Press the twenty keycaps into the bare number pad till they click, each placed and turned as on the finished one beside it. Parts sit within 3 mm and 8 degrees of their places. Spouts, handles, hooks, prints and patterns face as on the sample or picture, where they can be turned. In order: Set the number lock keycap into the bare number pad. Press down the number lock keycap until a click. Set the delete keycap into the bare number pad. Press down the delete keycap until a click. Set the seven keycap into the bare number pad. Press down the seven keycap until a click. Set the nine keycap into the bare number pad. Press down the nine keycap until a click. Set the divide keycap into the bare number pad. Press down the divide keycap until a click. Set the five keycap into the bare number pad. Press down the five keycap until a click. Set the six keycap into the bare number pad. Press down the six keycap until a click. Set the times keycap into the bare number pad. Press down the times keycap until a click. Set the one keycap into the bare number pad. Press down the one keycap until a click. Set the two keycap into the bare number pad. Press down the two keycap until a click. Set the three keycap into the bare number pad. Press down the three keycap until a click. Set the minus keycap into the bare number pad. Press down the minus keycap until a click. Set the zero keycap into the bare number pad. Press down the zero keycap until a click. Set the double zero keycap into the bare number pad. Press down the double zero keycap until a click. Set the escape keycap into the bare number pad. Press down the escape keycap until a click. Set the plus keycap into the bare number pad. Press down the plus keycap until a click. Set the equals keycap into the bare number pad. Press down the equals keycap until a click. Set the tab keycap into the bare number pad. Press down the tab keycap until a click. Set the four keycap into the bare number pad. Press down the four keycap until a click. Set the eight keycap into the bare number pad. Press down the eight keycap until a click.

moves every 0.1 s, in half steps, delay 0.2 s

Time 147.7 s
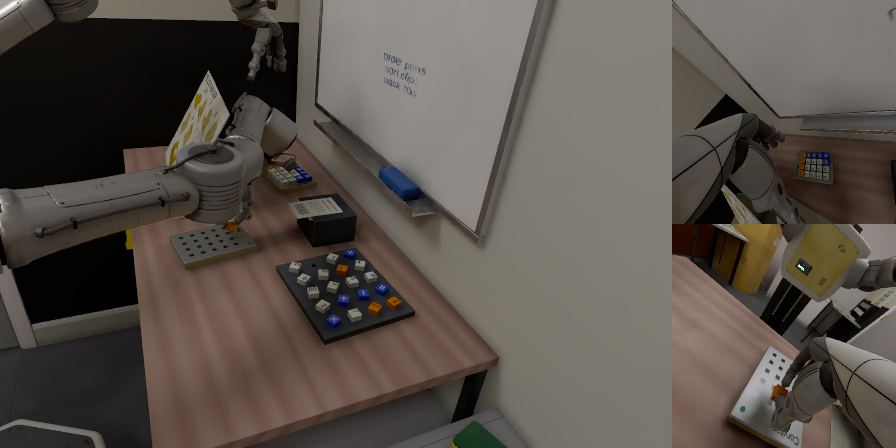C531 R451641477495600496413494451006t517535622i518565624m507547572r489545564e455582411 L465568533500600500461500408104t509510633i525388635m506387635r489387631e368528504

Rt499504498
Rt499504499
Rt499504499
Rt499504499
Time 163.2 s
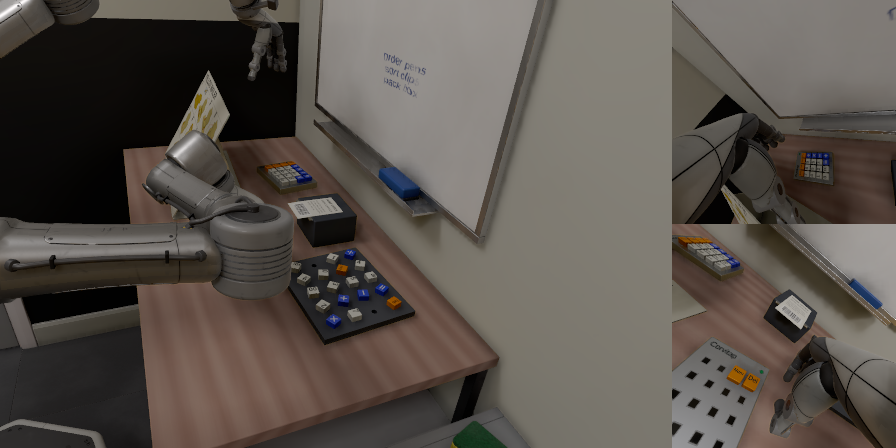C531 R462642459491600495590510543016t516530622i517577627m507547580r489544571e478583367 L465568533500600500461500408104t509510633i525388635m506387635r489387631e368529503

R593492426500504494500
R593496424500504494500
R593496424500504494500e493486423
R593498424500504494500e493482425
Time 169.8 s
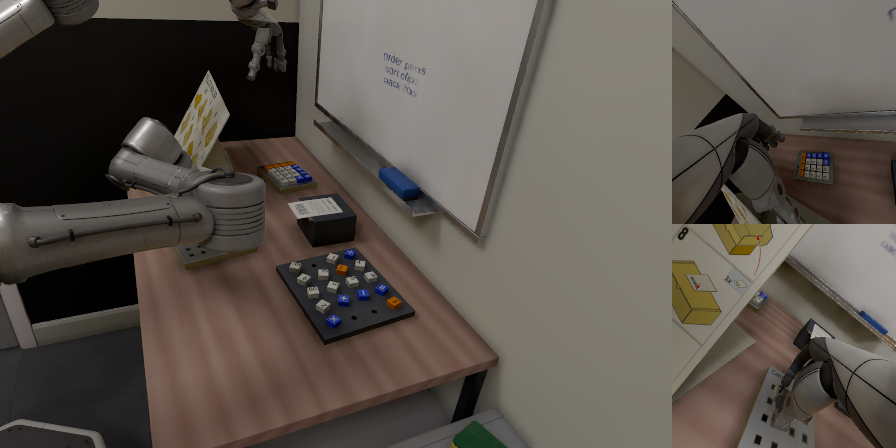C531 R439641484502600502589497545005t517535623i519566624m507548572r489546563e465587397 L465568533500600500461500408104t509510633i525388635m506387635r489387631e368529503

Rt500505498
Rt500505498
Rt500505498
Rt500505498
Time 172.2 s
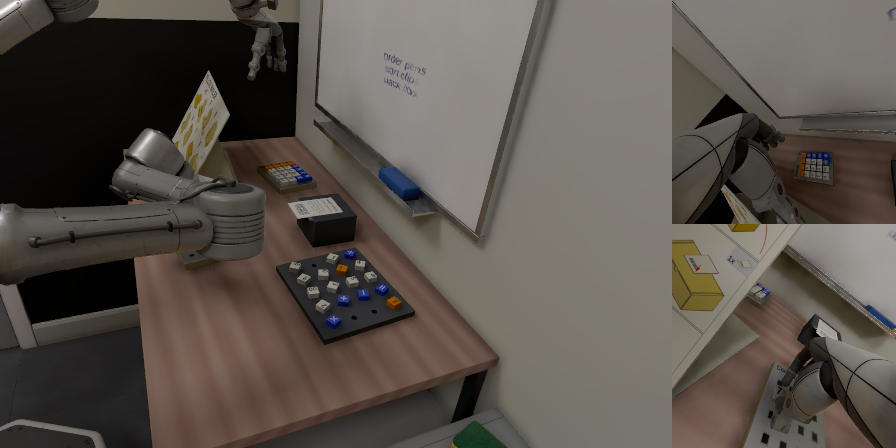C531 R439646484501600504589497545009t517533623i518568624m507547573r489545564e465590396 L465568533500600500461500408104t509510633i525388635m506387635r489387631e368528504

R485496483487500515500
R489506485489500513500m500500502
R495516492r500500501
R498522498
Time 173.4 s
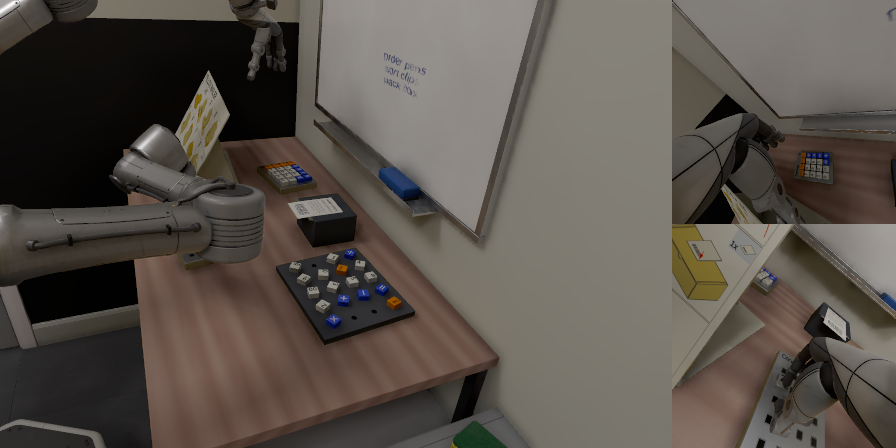C531 R436648481491599496589510545010t516530623i519565619m507547580r489544571e466590396 L465568533500600500461500408104t509510633i525388635m506387635r489387631e368528504

R498508494i497516509
R500488494i496518509
R517474483496510502500i496518508
R545470465498524500500i497515505
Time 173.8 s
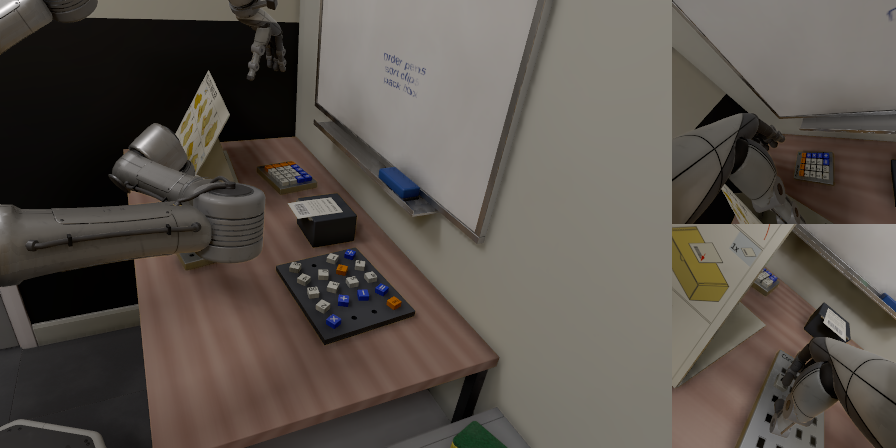C531 R435647481490599496588511545011t516530623i519567622m507547580r489544571e466590396 L465568533500600500461500408104t509510633i525388635m506387635r489387631e368528504

R570472447500536496500i499506501e525474460
R585476436498544494500i502492496e527456454
R591482432498548494500i502488495e525438456
R593488432498552494500i502490496e521438455
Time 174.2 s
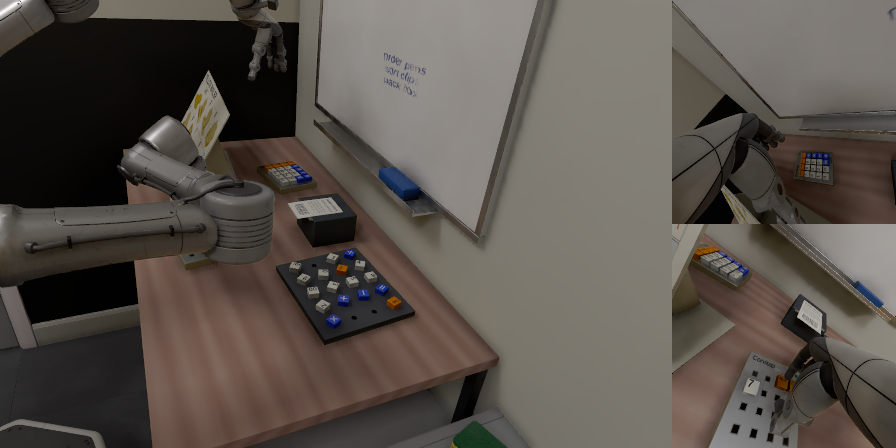C531 R446641473491600497596510528019t516530623i515584629m507547580r489544571e469587390 L465568533500600500461500408104t509510633i525388635m506387635r489387631e368528503

R595492432496552494500e515438461
R595494432496550494500e513454461
R595496432494550494500e510466465
R593498430494550494500e506468474
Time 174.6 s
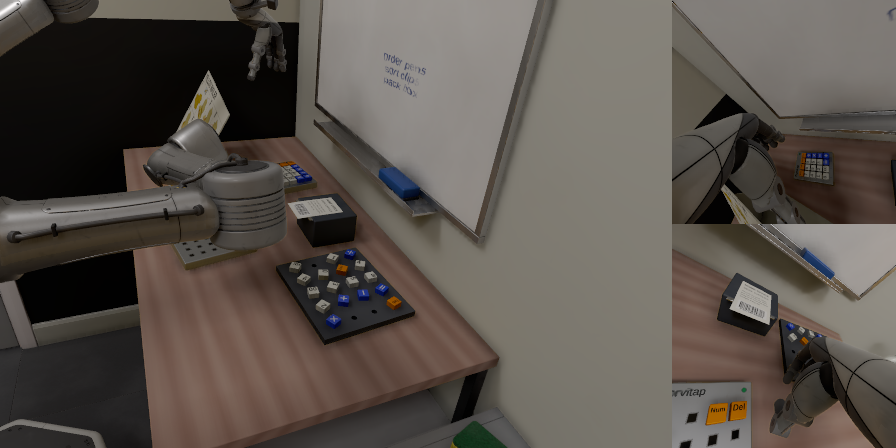C531 R466640459494600499599506491013t516530623i518572624m507547580r489544571e474574381 L465568533500600500461500408104t509510633i525388635m506387635r489387631e368528503

R587502436494548494500e506482476
R578508443496544496500e505500482
R561510456496534496500e505512486
R538512473496520496500e502514496
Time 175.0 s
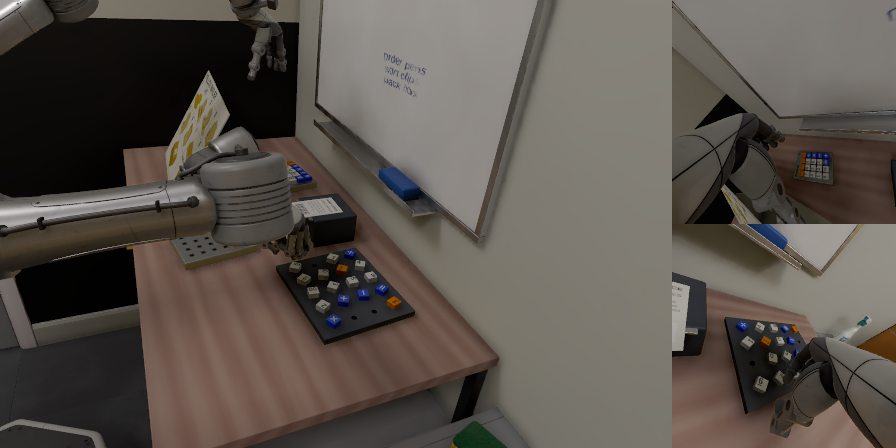C531 R485640446496600497590502457013t516530623i518572624m507547580r489544571e476567373 L465567533500600500461500408104t509510633i525388635m506387635r489387631e368528503

R517508485498510498500
R504502494
hold
hold
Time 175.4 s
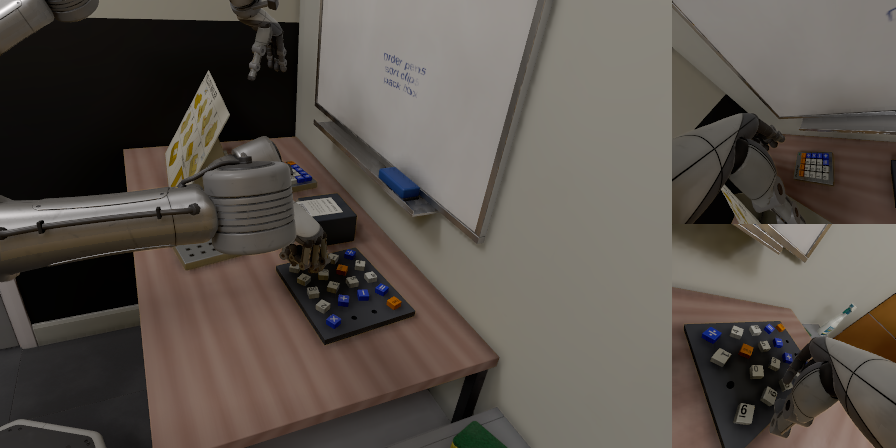C531 R493642440497600496583500445013t516530623i518572624m507547580r489544571e477569370 L465568533500600500461500408104t509510633i525388635m506387635r489387631e368528504

hold
hold
hold
R498498500
R498498502
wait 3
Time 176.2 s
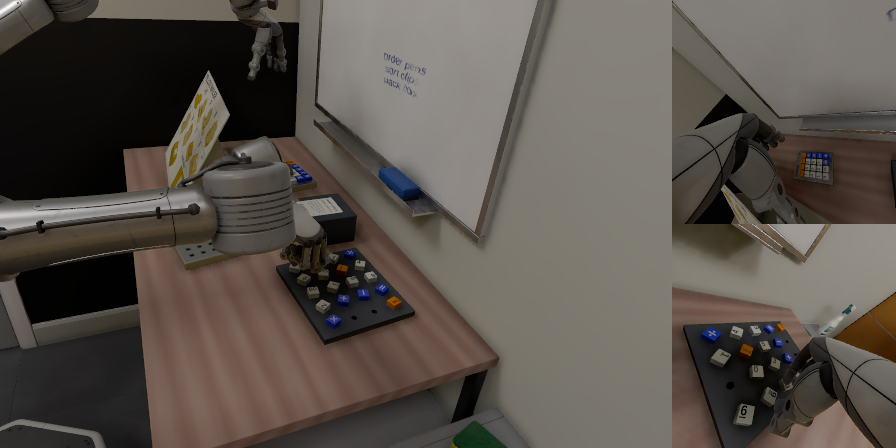C531 R493642441497600496583500445013t516530623i518572624m507547580r489544571e477569370 L465568533500600500461500408104t509510633i525388635m506387635r489387631e368528504

R500520502500504500500
R504540504500506500500t500503500i500498500
R504538502t501506500i500494500
R502520498
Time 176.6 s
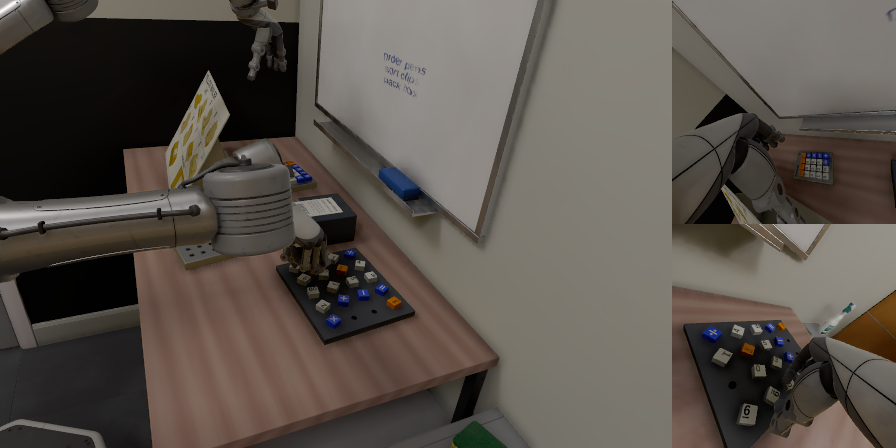C531 R493645441497600496582500443013t516530623i518572624m507547580r489544571e477570371 L465567532500600500461500408104t509510633i525388635m506387635r489387631e368528504

R498506498t501506500i501494500
Rt500501499i500499499
Rt501504499i501496498m500500499r500500499
Rm500500496r500500497
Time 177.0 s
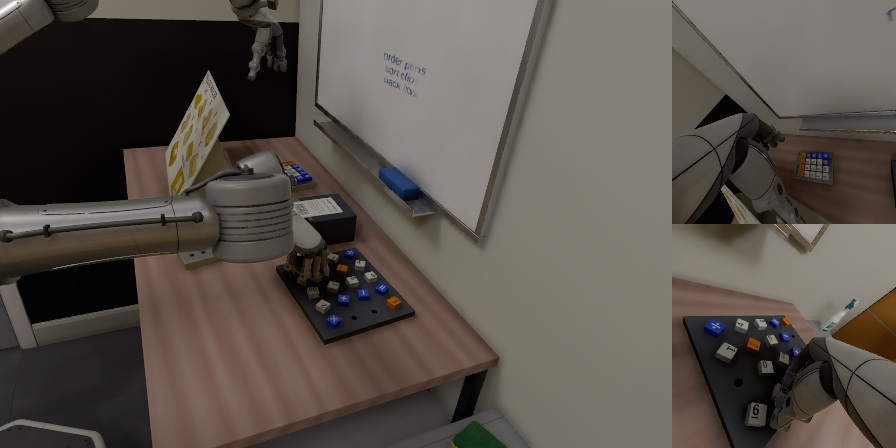C531 R494649441497600496582500443005t517535623i518567625m507547580r489544571e476574372 L465567533500600500461500408104t509510633i525388635m506387635r489387631e368528504

Rt500504499
Rm500500496r500500497
Rm500500497r500500497
R498492498m500500497r500500497
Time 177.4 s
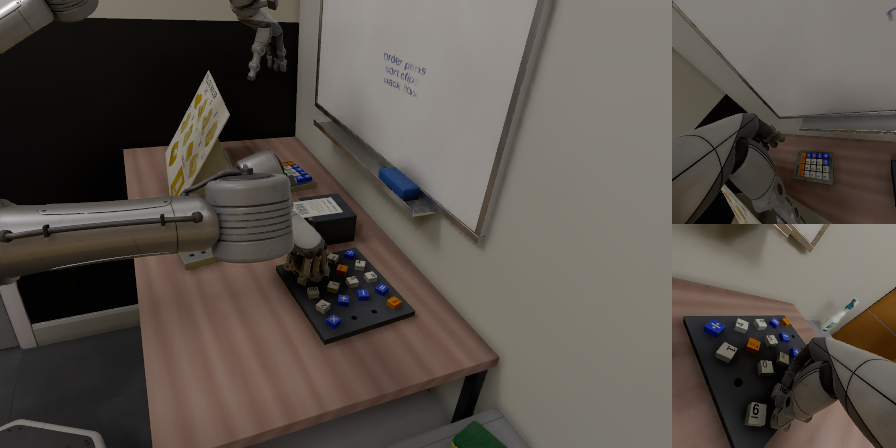C531 R494649441497600496582500443005t517536622i519566624m507547577r489544568e476574372 L465568533500600500461500408104t509510633i525388635m506387635r489387631e368528504

R498482498
R498466500m500501498r500501498
R492452503500494498500
R475444514502464498500e501466488
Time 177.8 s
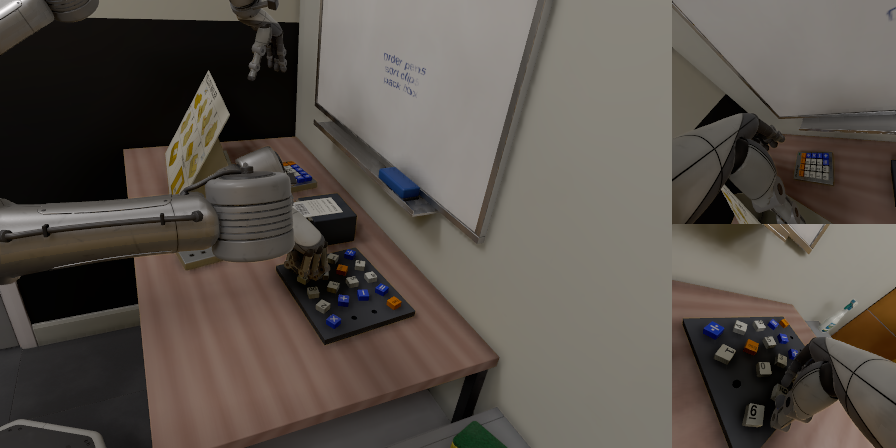C531 R494647441497600496582500443005t517536622i519566624m507547573r490544565e476573372 L465568533500600500461500408104t509510633i525388635m506387635r489387631e368528504

R454448527502432498500e502460478
R439460538502408498500e502468474
R433476541502398500500e504482464
R431488543502392500500e507494458
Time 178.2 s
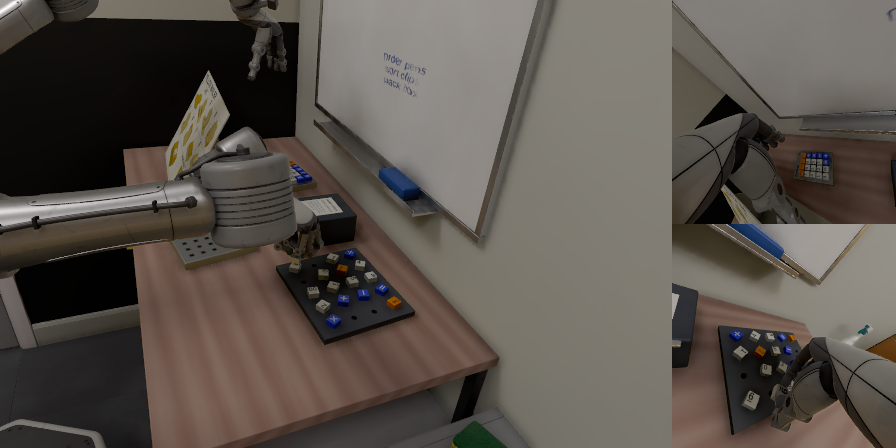C531 R488637445500600497596499473005t517536622i519566624m507548572r489545564e477566369 L465568533500600500461500408104t509510633i525388635m506387635r489387631e368528504

R431494541504392500500e507500456
R431498541504392500500e507506458
R431500541504392502500e507508460
R431502543504392504500e504508474
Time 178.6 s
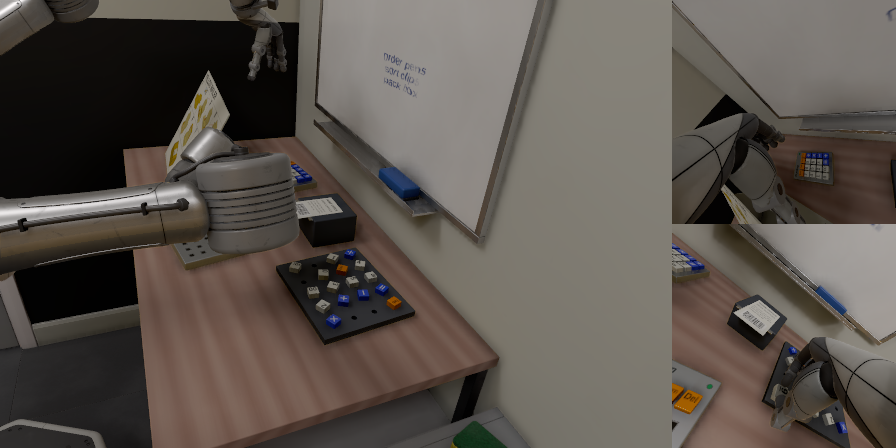C531 R474634455503600498588499548005t517536622i519566624m507548572r489545564e478563361 L465568533500600500461500408104t509510633i525388635m506387635r489387631e368528503

R433504543504394504500e501498490
R435508544504392504500e497486510
R435512544504394504500e489464537
R445512538504410506500
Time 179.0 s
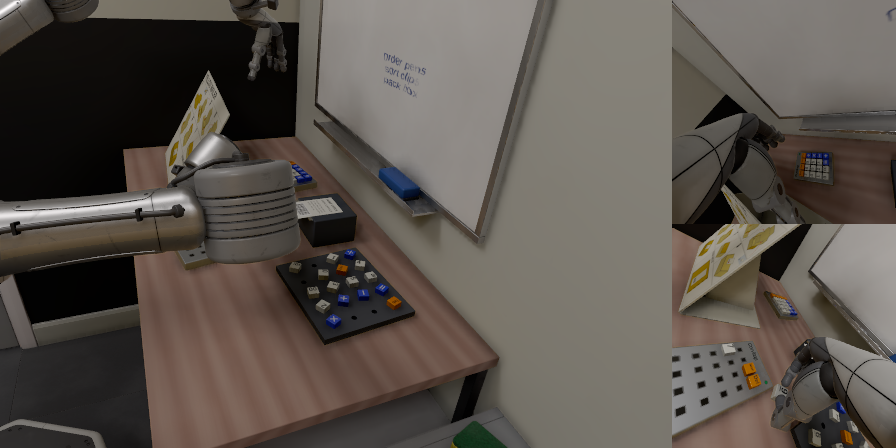C531 R459635464502600500529499596005t517536622i519566624m507548572r489545564e478562357 L465568532500600500461500408104t509510633i525388635m506387635r489387631e368528504

R456512531504430504500
R466512526504446504500
R475514516502460502500
R481512509500474502500
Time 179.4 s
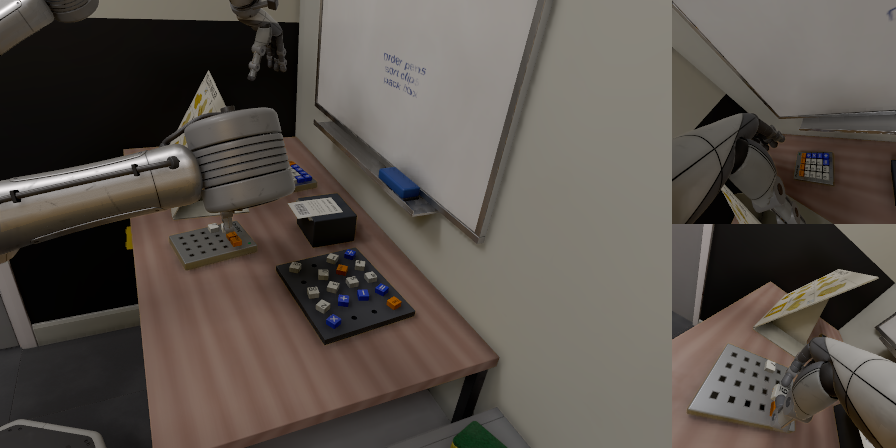C531 R449639471498600502469498595005t517536622i519566624m507548572r489545564e475553366 L465568533500600500461500408104t509510633i525388635m506387635r489387631e368528504

hold
R496500500500498500500
hold
hold
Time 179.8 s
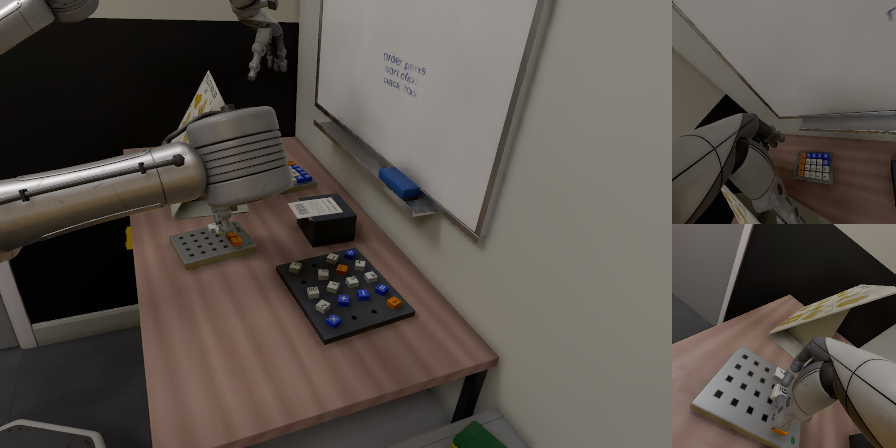C531 R446641473497600502454497589005t517536622i519566624m507548572r489545564e474554372 L465568533500600500461500408104t509510633i525388635m506387635r489387631e368528504

hold
hold
hold
R498512498
R498524498500500498500
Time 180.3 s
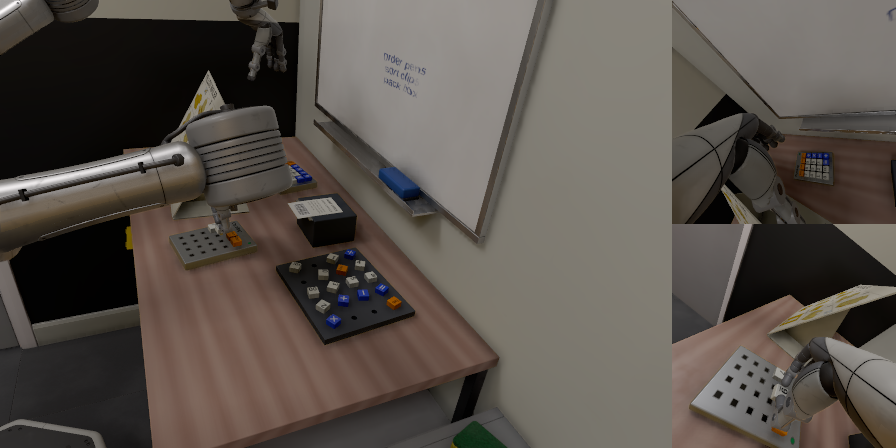C531 R446641473497600502454497589005t517536622i519566624m507548572r489545564e474554372 L465568533500600500461500408104t509510633i525388635m506387635r489387631e368528504

R496524498
R498516500
R498510500
R498508498e497502510
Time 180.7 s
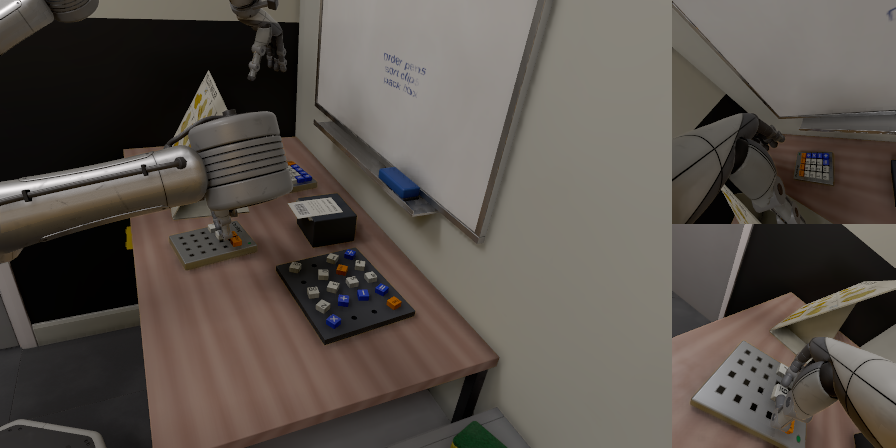C531 R446645473498600502454497589005t517536622i519566624m507548572r489545564e474556373 L465568533500600500461500408104t509510633i525388635m506387635r489387631e368528504

Re497500508
hold
hold
hold
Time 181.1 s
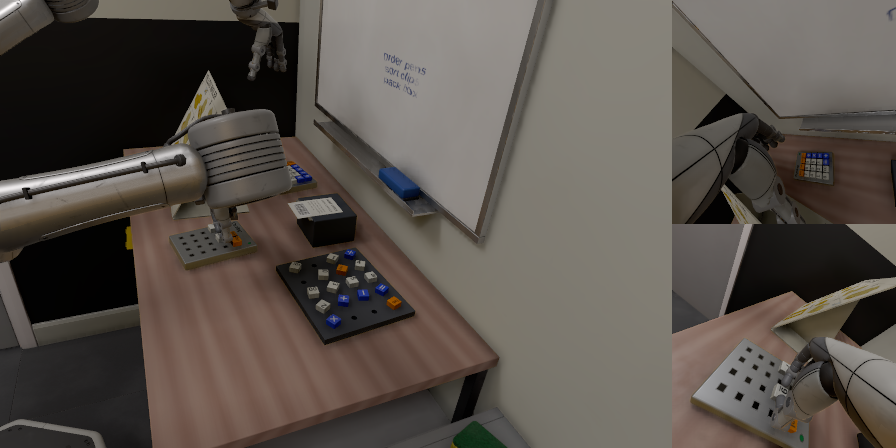C531 R446646473498600502454497589005t517536622i519566624m507548572r489545564e474556374 L465568533500600500461500408104t509510633i525388635m506387635r489387631e368528503

hold
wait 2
R496500498
hold
hold
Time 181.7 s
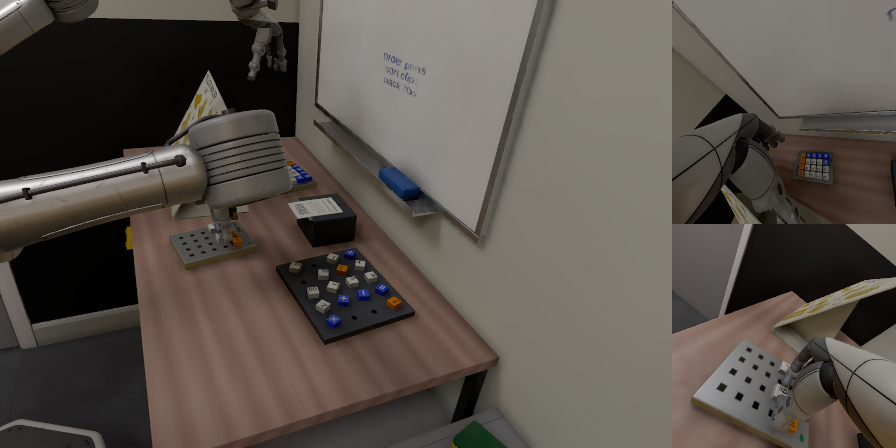C531 R446646473498600502454497589005t517536622i519566624m507548572r489545564e474556374 L465568533500600500461500408104t509510633i525388635m506387635r489387631e368528503

hold
Rt501502499i500498499
R498500498t500501500i500499500
Rt500499500i500501500
R498496498
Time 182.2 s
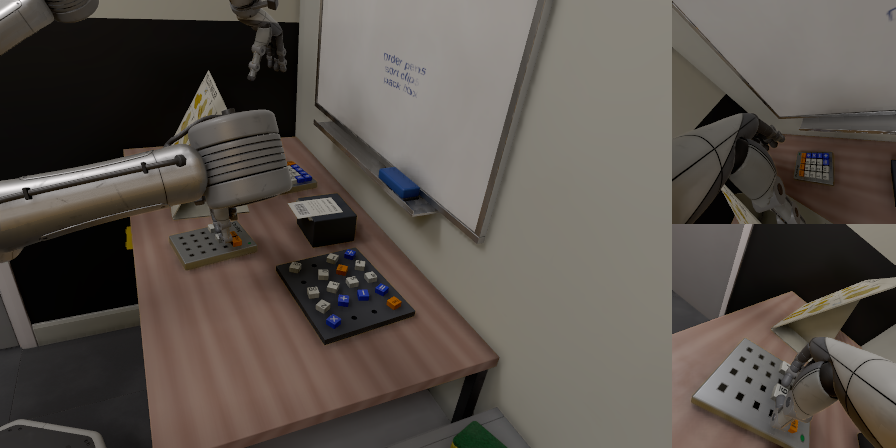C531 R446647473498600502454497589005t517536622i519566624m507548572r489545564e474556374 L465568533500600500461500408104t509510633i525388635m506387635r489387631e368528503

R498492498t500498500i500502500
R498488498t499495500i499504500m500499503r500499503
R502486494494500496500m500499505r500499505
R507486488487500491500m500500506r500499505
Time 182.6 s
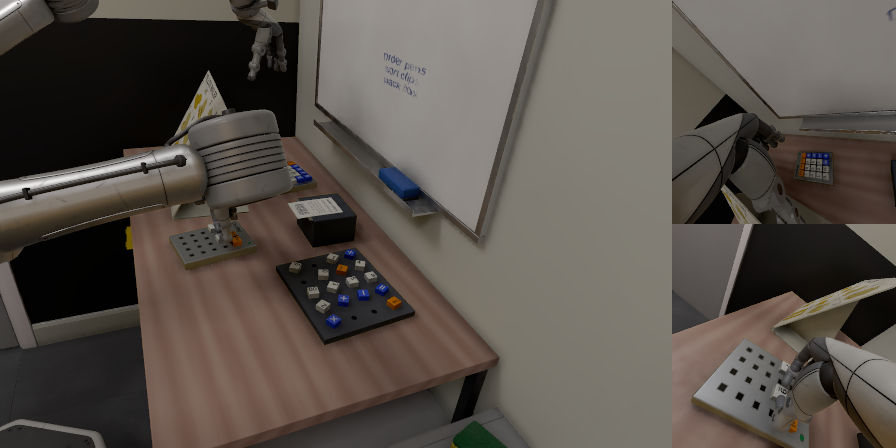C531 R446646473498600502454497589007t517535622i519568624m507548572r489545564e474556373 L465568533500600500461500408104t509510633i525388635m506387635r489387631e368528503

R509492487483500489500m500500505r500500504
R509500487483500489500
R505512490488500493500
R502518494r500500501
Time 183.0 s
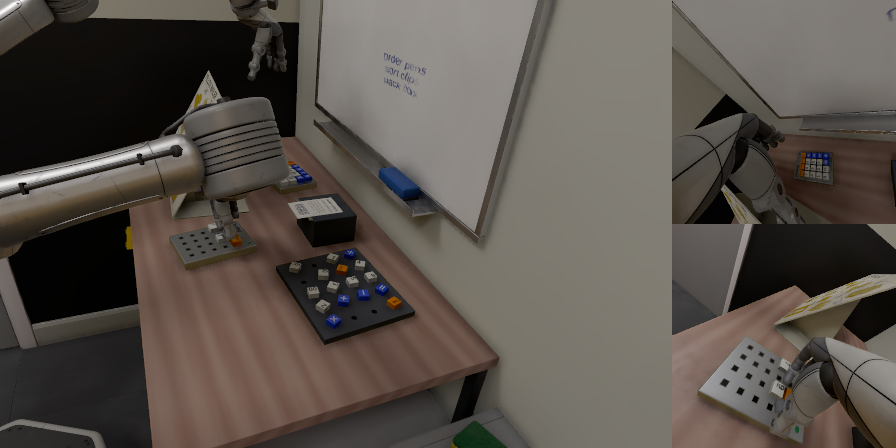C531 R448644471503600494454506589013t516530622i518571624m507547579r490543570e473552375 L465568533500600500461500408104t509510633i525388635m506387635r489387631e368528503

R500526498
R498530498
R498526496i499504503
Ri498508505
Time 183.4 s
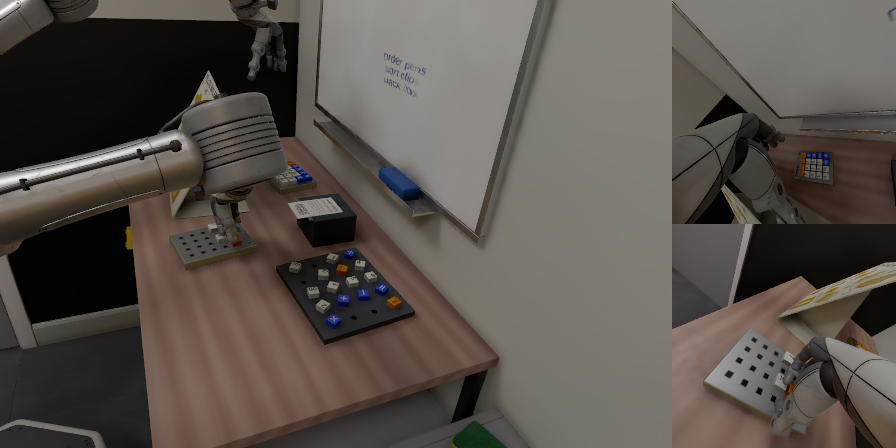C531 R449647470505599490455512588011t516530622i519568621m507547580r490544571e472553377 L465567533500600500461500408104t509510633i525388635m506387635r489387631e368528504

Ri498509506
Ri498511507
R501516492i497512508
R503498492496504498500i497513508
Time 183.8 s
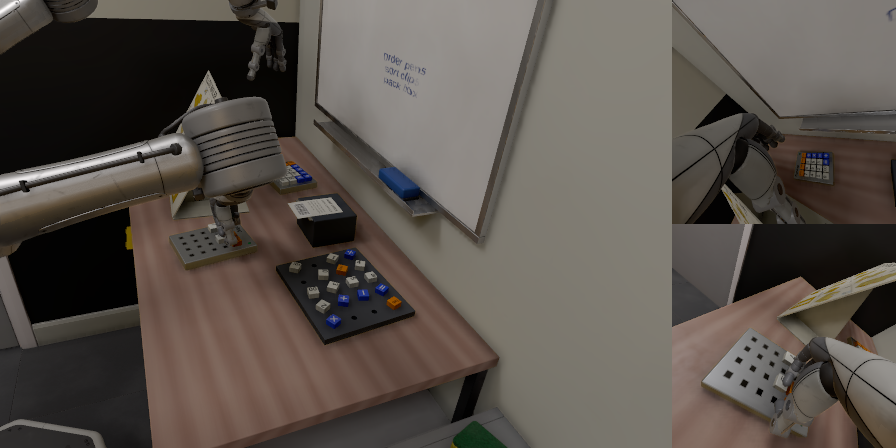C531 R449648470505599491455511589010t516530622i519565619m507547580r490544571e472554377 L465567532500600500461500408104t509510633i525388635m506387635r489387631e368528503

R511478489496512498500i497514508e497476492
R537466481500538498500i497514506e496456474
R562464470502566498500e501460452
R579468463504586498500i501495498
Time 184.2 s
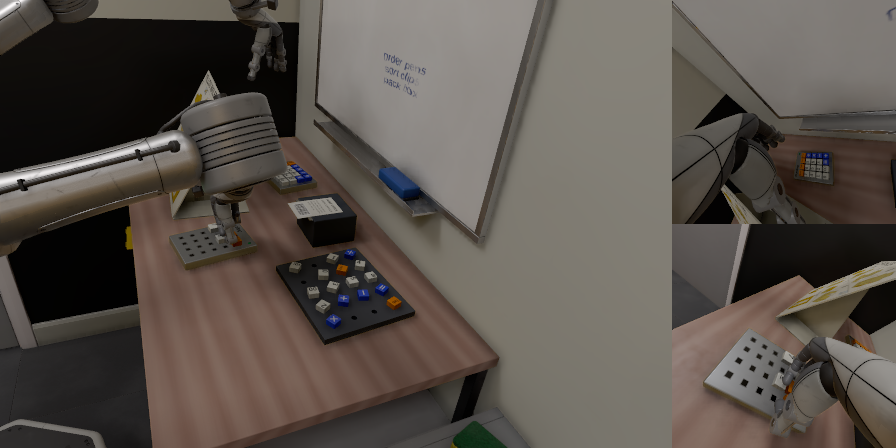C531 R450645469505599489458512590014t516530622i517573626m507547580r490544571e472551376 L465568533500600500461500408104t509510633i525388635m506387635r489387631e368528503

R589474464506598498500i502491496
R594480472506602498500
R598484481504604496500
R597488489502604494500i500499499e503516512
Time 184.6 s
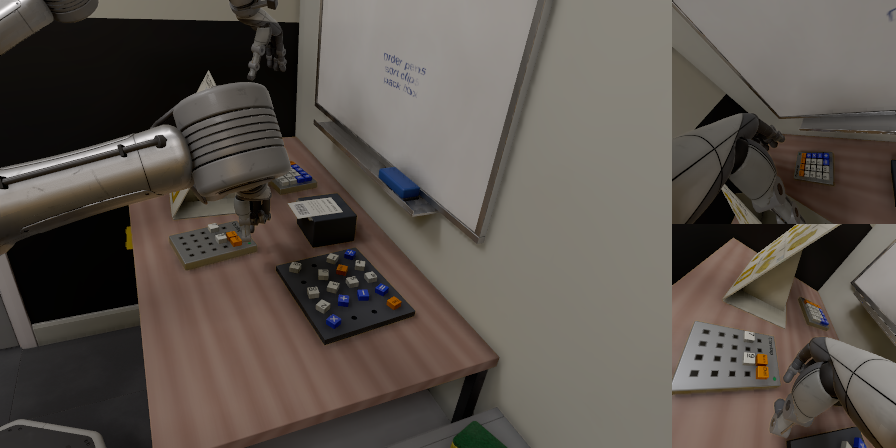C531 R465639463500600490514510599015t516530622i517575626m507547580r490544571e474548363 L465567532500600500461500408104t509510633i525388635m506387635r489387631e368528503

R595490493502604494500e495506540
R594492499501604492500e492510560
R596496503499604492500e486516579
R595502511498604494500e479522599
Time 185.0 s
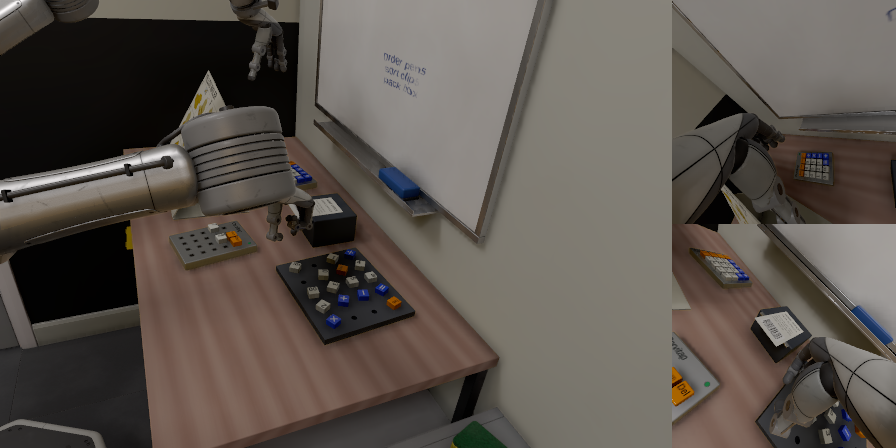C531 R486637460496600495578506563013t516530622i518572624m507547580r490544571e475551363 L465568533500600500461500408104t509510633i525388635m506387635r489387631e368528504

R593506516496602494500e470534614
R585514520496592494500
R571522521496580494500
R545526515496554496500
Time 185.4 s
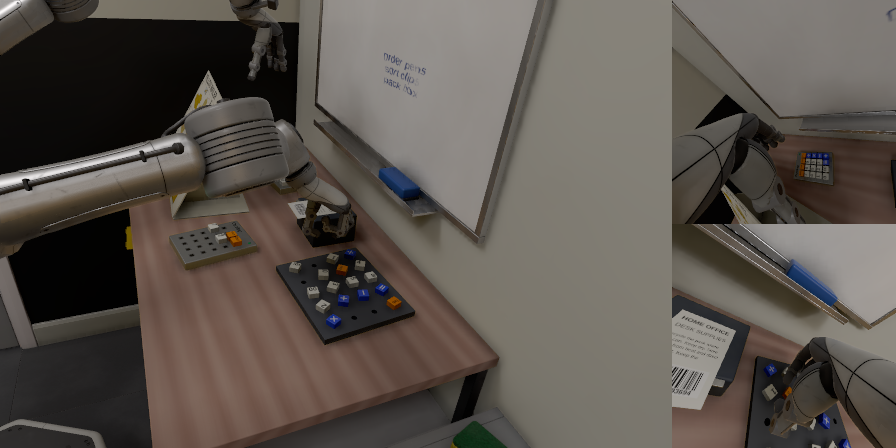C531 R507637462496600497600503493013t516530622i518572623m507547580r490544571e471555380 L465568533500600500461500408104t509510633i525388635m506387635r489387631e368528504

R519526509498528498500
R504516502498512498500
hold
hold
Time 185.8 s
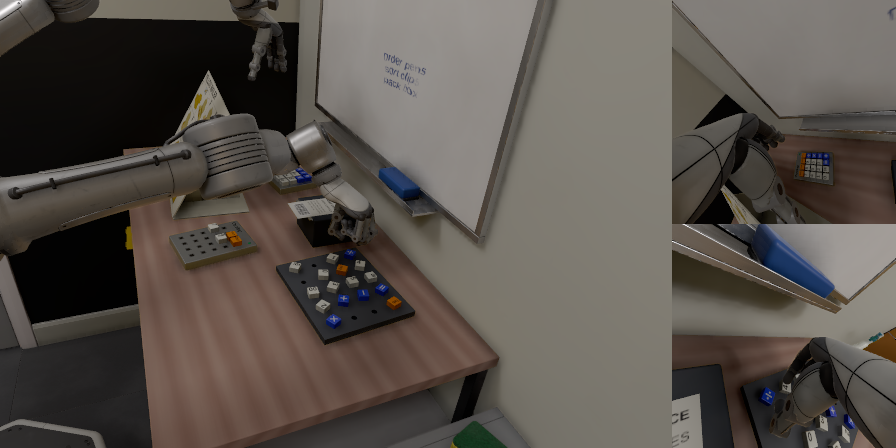C531 R518642466497600496588501453013t516530622i518572623m507547580r490544571e465566397 L465568533500600500461500408104t509510633i525388635m506387635r489387631e368528504

hold
hold
R500518502502500500500
R502536502t500502500i500498500
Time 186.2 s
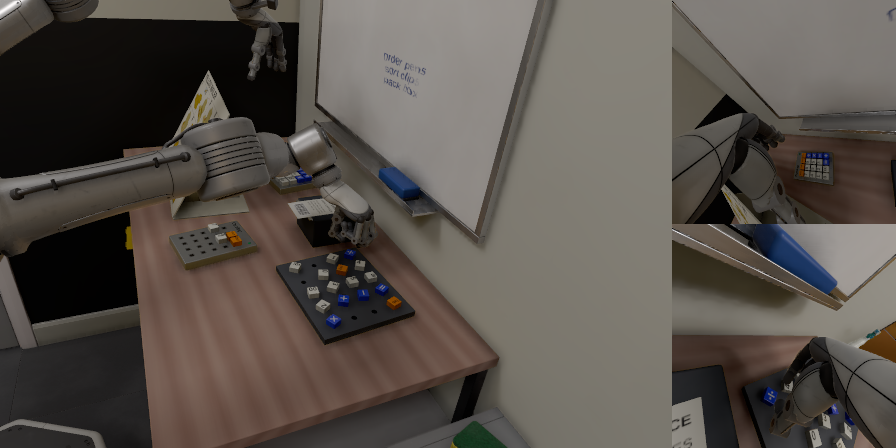C531 R518643466498600496588500452013t516530622i518572623m507547580r490544571e464567399 L465568533500600500461500408104t509510633i525388635m506387635r489387631e367528504

R502536502t501505500i501495500
R500522500t501505500
Rt501505500i501495500
Rt501505500i500495500
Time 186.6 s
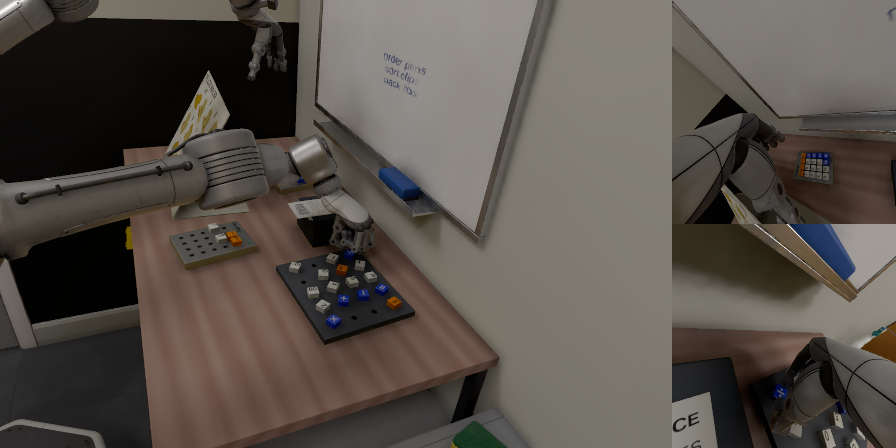C531 R519649467497600496588500452008t517533622i518568624m507547580r490544571e464572400 L465568533500600500461500408104t509510633i525388635m506387635r489387631e368528504

Rt500502499i500499499
Rt500504498i500497498m500500497r500500497
R498502498
Rt500505499i500495499m500500496r500500497
Rt500505499m500500497r500500497
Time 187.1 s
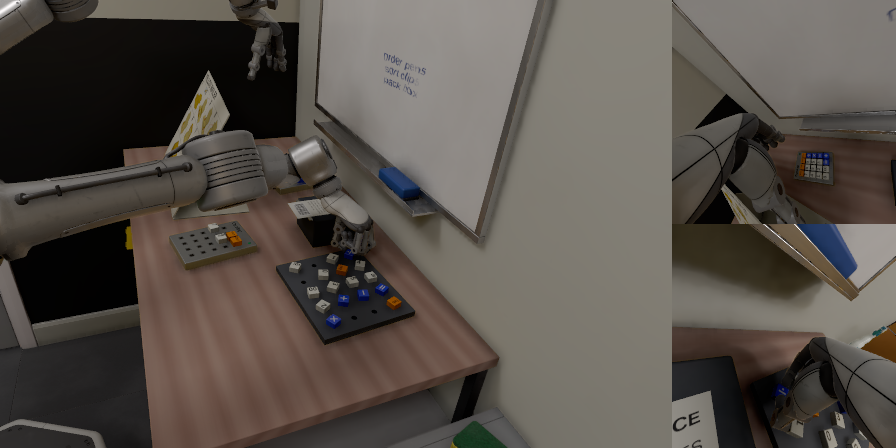C531 R519649467498600496588500452005t517536622i518567623m507547579r490544571e464572400 L465567533500600500461500408104t509510633i525388635m506387635r489387631e368528504

R498494498t500505499i501496499m500500497r500500497
R498484498t500505499m500500497r500500497
R498468496e496482504
R492454493m500500498r500501498
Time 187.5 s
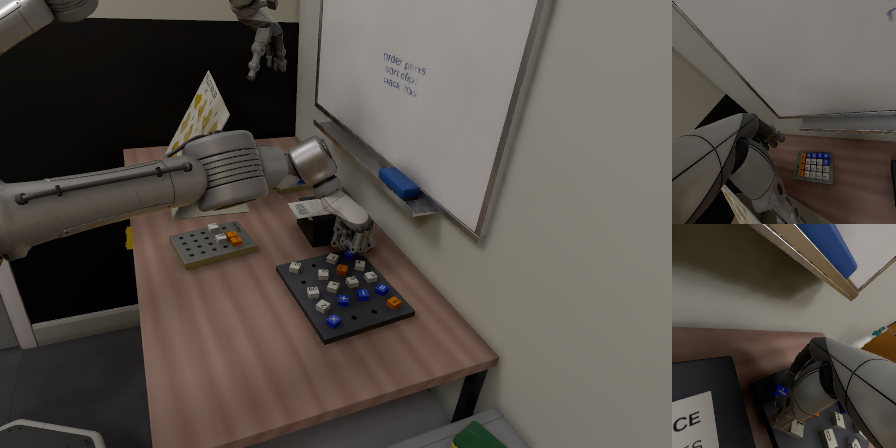C531 R519649467498600496588500452005t517536623i518566624m507547574r490544566e464572400 L465568533500600500461500408104t509510633i525388635m506387635r489387631e368528504

R467444486500488498500
R436444475500474498500
R406456469502462498500
R386472470502456500500e521444429
